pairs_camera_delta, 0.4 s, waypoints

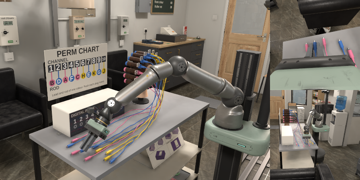R -221 251 1070, -54 81 -25, -69 -25 68, 12. Base. Camera 1429, 4 -95 -32

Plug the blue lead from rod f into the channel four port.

position x=+9 y=-46 z=+4 rotation rx=-0.5 ry=+16.4 rz=+5.4 grip=-11 | base forward=+0 left=+0 turn_left=+0.0
